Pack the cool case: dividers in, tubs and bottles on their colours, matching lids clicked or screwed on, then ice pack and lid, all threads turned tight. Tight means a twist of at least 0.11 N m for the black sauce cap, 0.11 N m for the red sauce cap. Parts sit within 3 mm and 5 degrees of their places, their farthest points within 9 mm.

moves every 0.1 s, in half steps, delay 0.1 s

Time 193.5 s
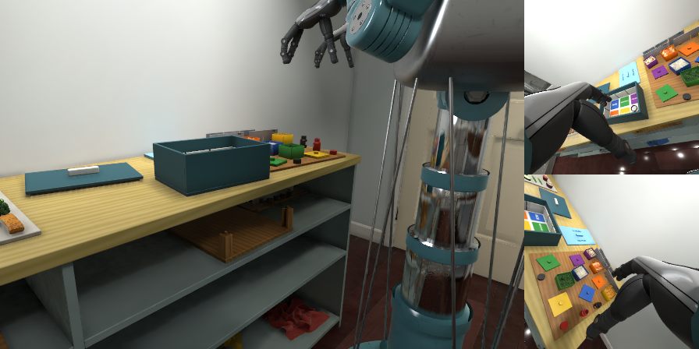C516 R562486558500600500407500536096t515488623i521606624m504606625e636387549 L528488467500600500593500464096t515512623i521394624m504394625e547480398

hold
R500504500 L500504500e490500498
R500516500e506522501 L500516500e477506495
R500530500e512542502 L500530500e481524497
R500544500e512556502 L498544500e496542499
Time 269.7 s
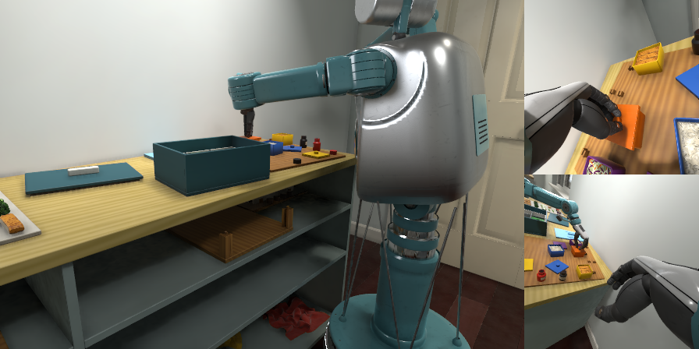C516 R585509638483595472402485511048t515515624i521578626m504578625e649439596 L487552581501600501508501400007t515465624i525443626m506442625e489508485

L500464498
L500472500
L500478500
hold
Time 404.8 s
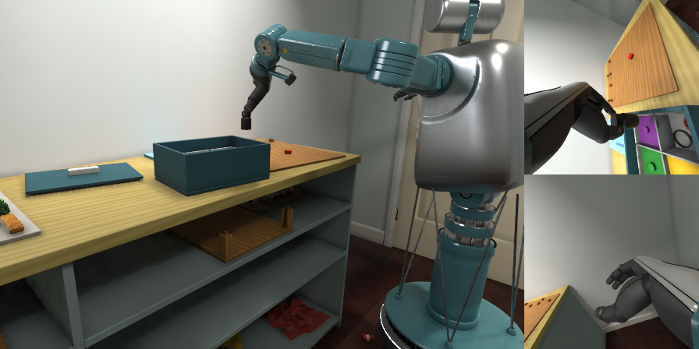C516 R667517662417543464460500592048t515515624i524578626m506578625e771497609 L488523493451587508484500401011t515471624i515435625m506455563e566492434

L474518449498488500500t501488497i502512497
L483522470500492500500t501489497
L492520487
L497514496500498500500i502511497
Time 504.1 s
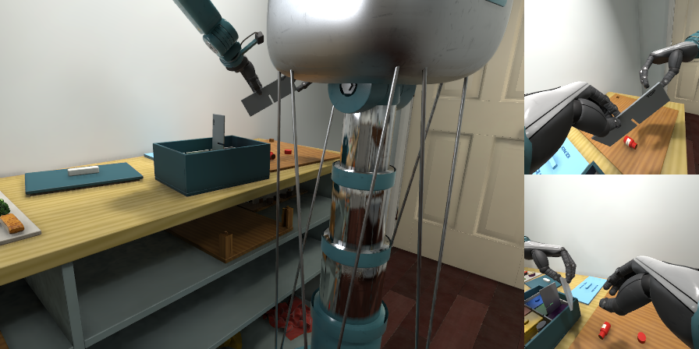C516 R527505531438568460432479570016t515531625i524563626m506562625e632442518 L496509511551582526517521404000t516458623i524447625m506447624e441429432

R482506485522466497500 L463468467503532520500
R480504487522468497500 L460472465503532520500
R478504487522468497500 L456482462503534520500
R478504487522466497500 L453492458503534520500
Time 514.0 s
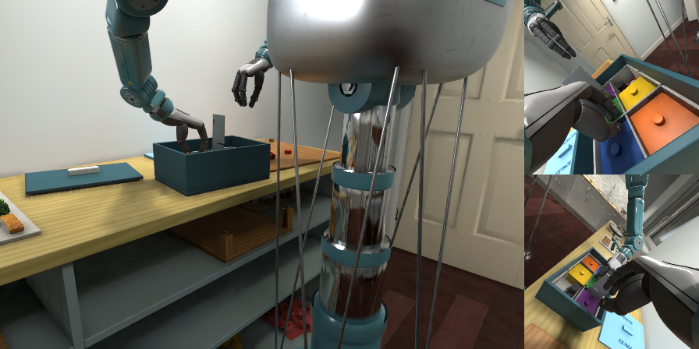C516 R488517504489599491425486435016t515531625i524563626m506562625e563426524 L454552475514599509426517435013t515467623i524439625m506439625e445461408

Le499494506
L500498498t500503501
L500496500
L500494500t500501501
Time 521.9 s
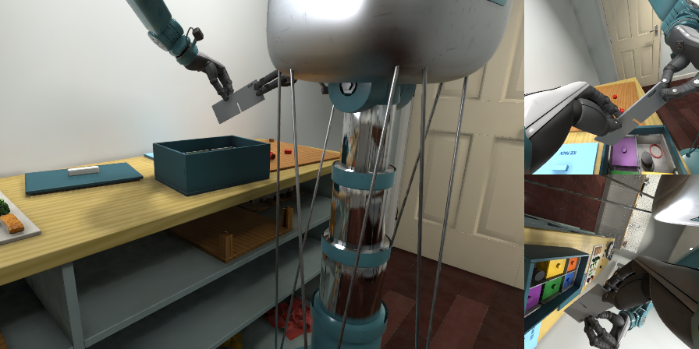C516 R498507482416546530464495407000t516542624i524553625m507553625e587438528 L474512494546588488458510410000t516460624i525447625m508447624e435440416

Lt508453466i492526485
Lm497524484
Lt509454467
hold
Rt503526487i496485493m498487493
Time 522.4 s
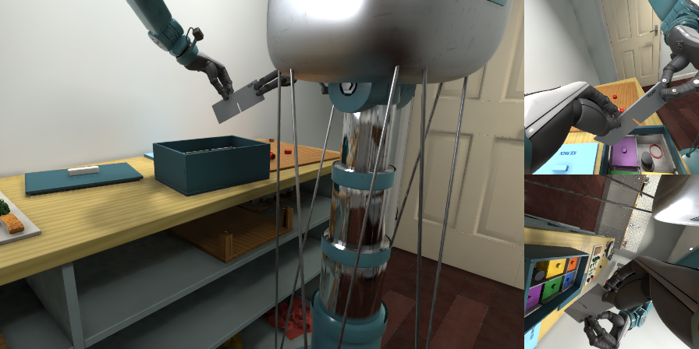C516 R498507482416546530464495407000t516542624i524554625m507553625e587438528 L474512494546588488457510410000t515459623i524447625m507447624e435440416

R502500498t501500500i500499500m500499500e508506499
Rt500499500i500501500m501501500e514512498
Rt501499500i501502500m503502500
Rt500500499i500502499m501502499e512508498
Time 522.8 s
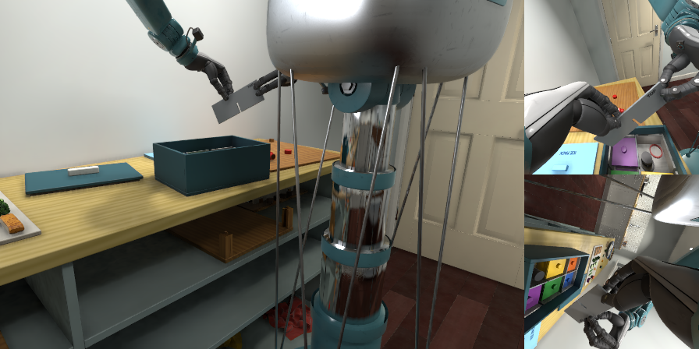C516 R498507481417546530464495407001t516539624i524555626m506555626e588440528 L474512494546588488457510410000t515459623i524447625m507447624e435440416

Rt500499499i500502499m501502499
R506498499t500492499i500508500m500508500e516508500
R513492494t500492500i500507500e520506501
R517490491496502501500t500494501i500504501m500504501e524504500
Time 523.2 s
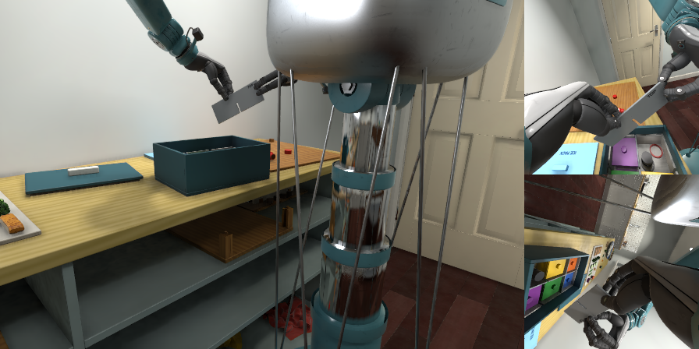C516 R499507481417546530464495407011t516534623i524561625m507560625e590441528 L474512494546588488457510410000t515459623i524447625m507447624e435440416

R517488491492504501500t499498501e524504498
R519492503484508502500t500494501i500505500m500506500e538512496 L500502498502502502500
R524500525476512502500t500489500i500511499m500511499 L500504498505504505500
R530508552470514502500t500486500i500514500m500514500 L499506496507508509500
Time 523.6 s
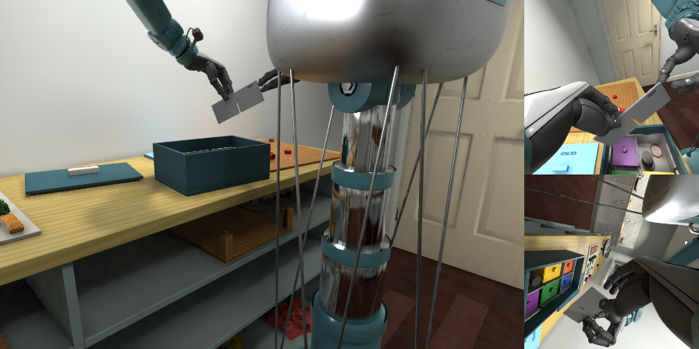C516 R503505481417548529460487409023t515528625i524566626m507566625e596442527 L474513494545589489457511411000t515459623i524447625m507447624e435440416

R535514574468516503500i500510500m500510500e564500493 L499508494510514513500e498494500
R539518583466518503500e537480503 L497512492515518516500e498494498
R537518583464518503500 L497514490517520520500
R537518583464518503500 L494516489517520522500
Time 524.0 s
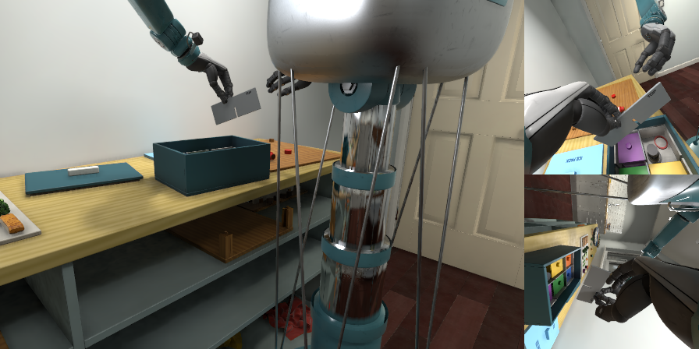C516 R510508496420553528450466420046t515516624i524578625m507578625e609443526 L473515493535594493446513417000t515459623i524447625m507447624e435440416

R537516583464518503500e520490501 L496516488517520522500
R537516583466518503500e520498497 L496520488517520522500
R536518580466516503500 L496526488515520520500
R531516572470516502500 L494528487515518516500
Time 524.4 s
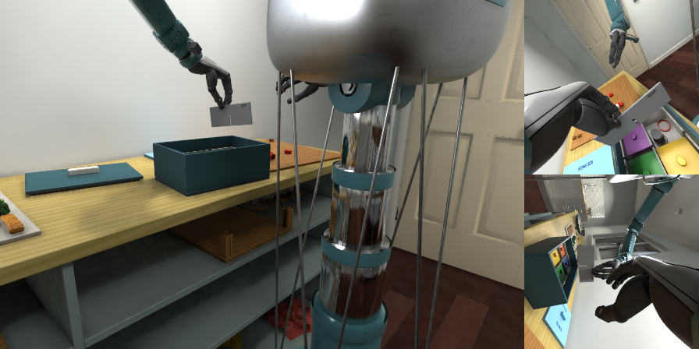C516 R518512513422557524442447438047t515516624i524578625m507578625e612440527 L471519491519598501433514427000t515459623i524447625m507447624e434440414

R525512561474514502500 L494528489512514514500
R519510546480510501500 L495524491508510511500
R513506530488508500500 L497518492505508507500
R507504517494504501500 L497510496
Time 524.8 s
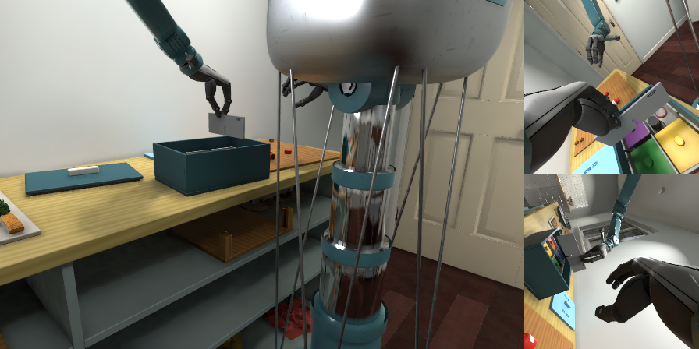C516 R523514524422560520439437452047t515516624i524578625m507578625e612440527 L470524489511599507425512435000t515459623i524447625m507447624e434442412

R503502508498502500500
L500502498500500500500
L500500500
hold
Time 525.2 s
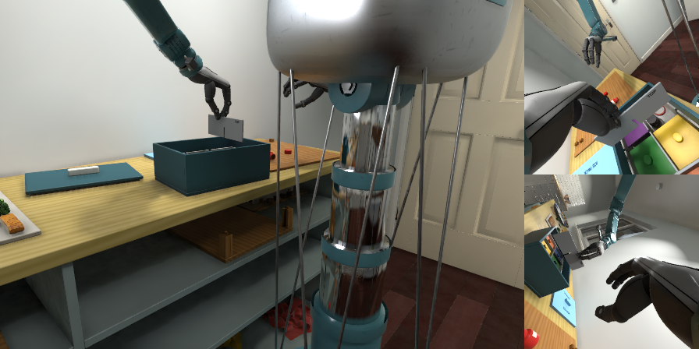C516 R524515526423560520438435455047t515516624i524578625m507578625e612440527 L470526488509599508424512436000t515459623i524447625m507447624e434443412

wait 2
L500504498504500501500
L502508498509500503500
L502510498
L502510500
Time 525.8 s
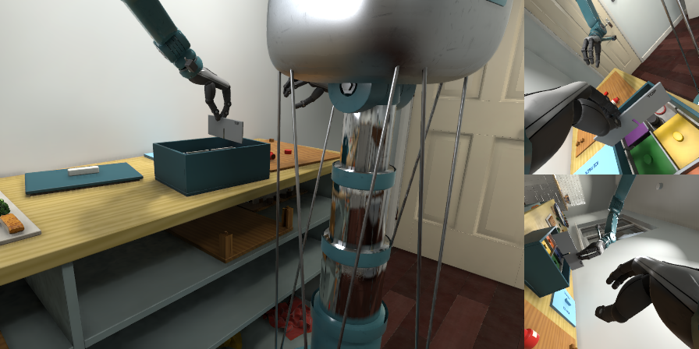C516 R524515526423560520438436455047t515516624i524578625m507578625e613440527 L470526488508599511424513436000t515459623i524447625m507447624e434444411

L502510500
L504508497
L502510498500500498500
L498514500497500496500
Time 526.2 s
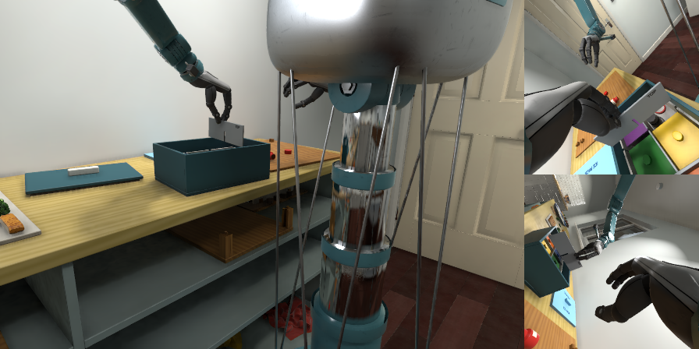C516 R524515526423560520438436455047t515516624i524578625m507578625e613440527 L470528488508599512424514437000t515459623i524447625m507447624e435446410

L496520503495500497500
L497524505495500497500
L498528502
L500526500
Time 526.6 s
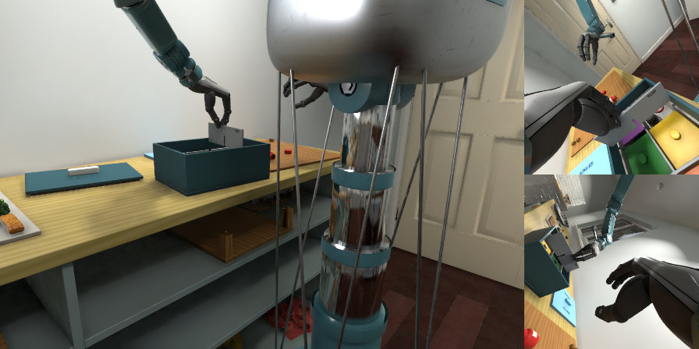C516 R524515526423560520438436455047t515516624i524578625m507578625e613440527 L470532488511599509424514436000t515459623i524447625m507447624e437449412

L500518500
L500510500
L500506500e501498506
hold
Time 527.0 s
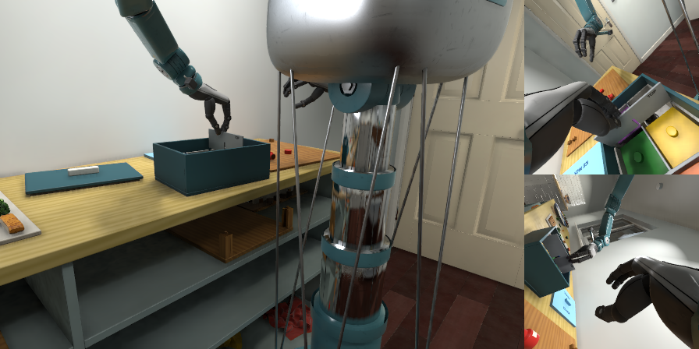C516 R524515526423560520438436455047t515516624i524578625m507578625e613440527 L470536488511599509424514436000t515459623i524447625m507447624e440452413

hold
hold
L498502500
L500504500
L500504500
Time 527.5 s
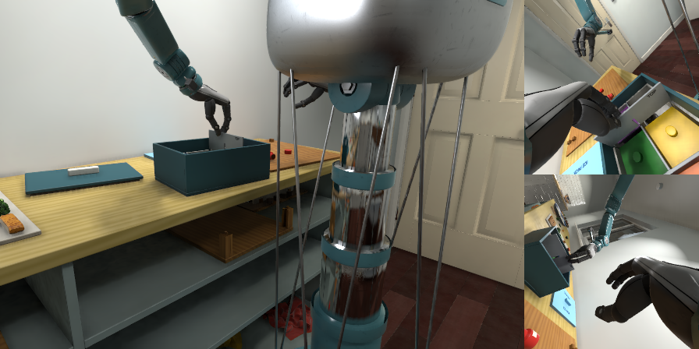C516 R524515526423560520438436455047t515516624i524578625m507578625e613440527 L470537488511599509424514436000t515459623i524447625m507447624e440452413

L500504500
L500506500
L502506500
L502506500
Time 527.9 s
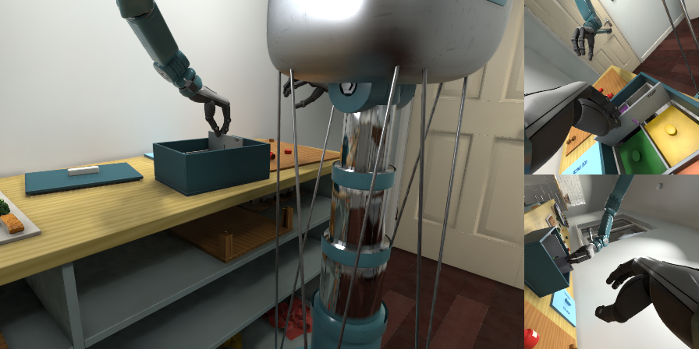C516 R524515526423560520438436455047t515516624i524578625m507578625e613440527 L470538488511599509424514436000t515459623i524447625m507447624e440453413

L500506500
hold
hold
hold
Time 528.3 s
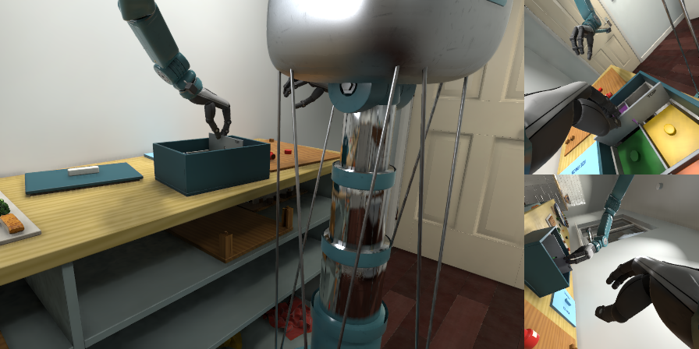C516 R524515526423560520438436455047t515516624i524578625m507578625e613440527 L470539488511599509424514436000t515459623i524447625m507447624e441453414

L500502500
L500506500
L500510500
L500512500
L500514500
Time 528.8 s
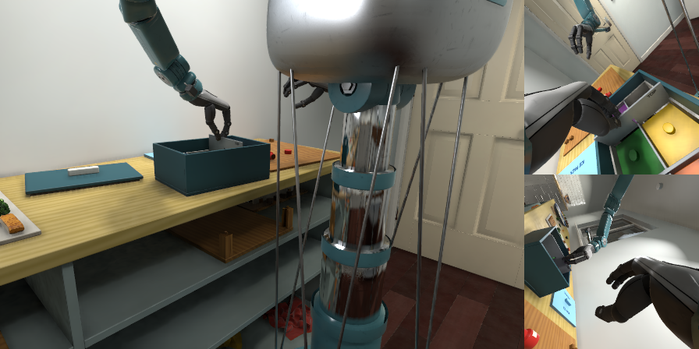C516 R524515526423560520438436455047t515516624i524578625m507578625e613440527 L470540488511599509424514436000t515459623i524447625m507447624e442454414

L500516500
L500514500
L500512500
L500510500
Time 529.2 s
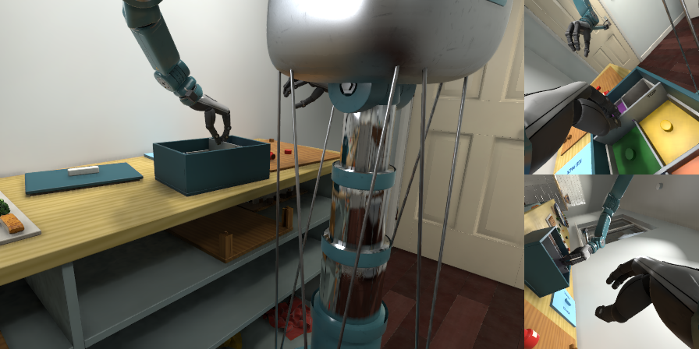C516 R524515526423560520438436455047t515516624i524578625m507578625e613440527 L470543488511599509424514436000t515459623i524447625m507447624e444456414

L500508500
L500506500
L500506500
L500506500
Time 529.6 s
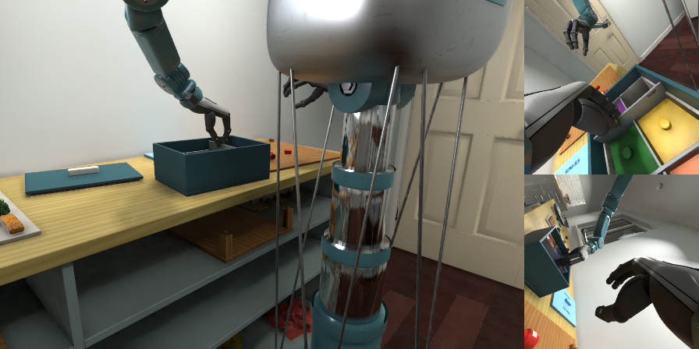C516 R524515526423560520438436455047t515516624i524578625m507578625e613440527 L470545488511599509424514436000t515459623i524447625m507447624e445458415

L500506500
hold
hold
hold
L500510500
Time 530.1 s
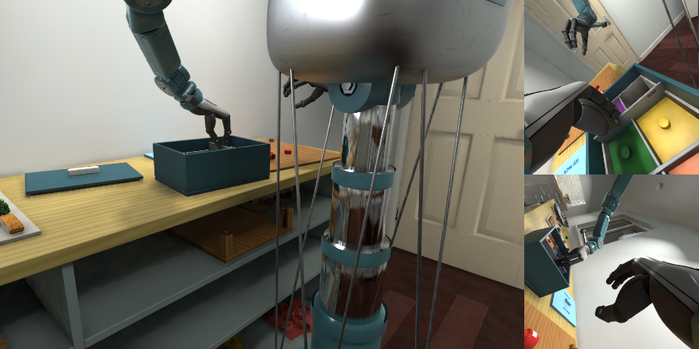C516 R524515526423560520438436455047t515516624i524578625m507578625e613440527 L470546488511599509424514436000t515459623i524447625m507447624e446459415

L500520500
L500524500
L500522500
L500516500
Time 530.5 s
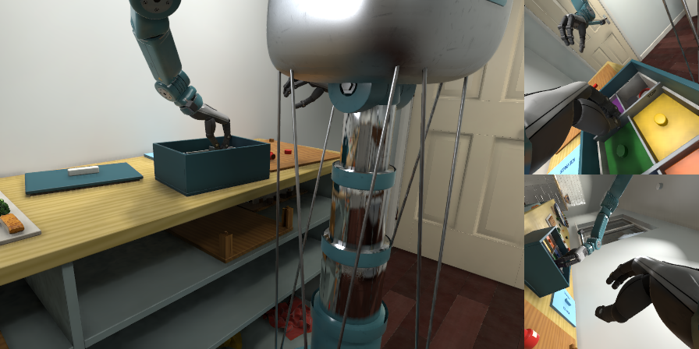C516 R524515526423560520438436455047t515516624i524578625m507578625e613440527 L470550488511599509424514436000t515459623i524447625m507447624e448461416

L500508500
hold
L500500500
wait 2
Lt504474488i496514494m498513493
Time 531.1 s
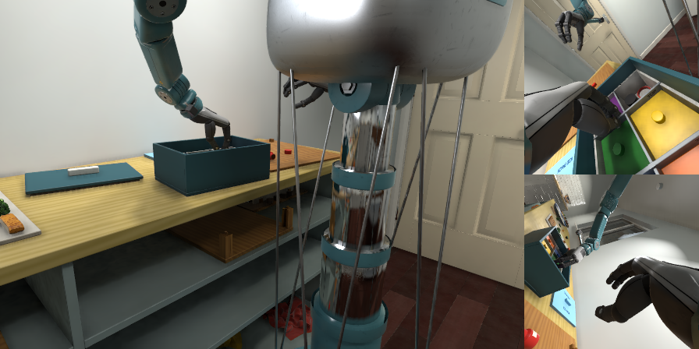C516 R524515526423560520438436455047t515516624i524578625m507578625e613440527 L470552488511599509424514436000t515459623i524447625m507447624e450462417

L500498500t499500500i500501500m500501500
Lt501501500i501499500m501499500
L498496500t501501500i501499500m504499500
L500496500t501501499i500498499m501498499
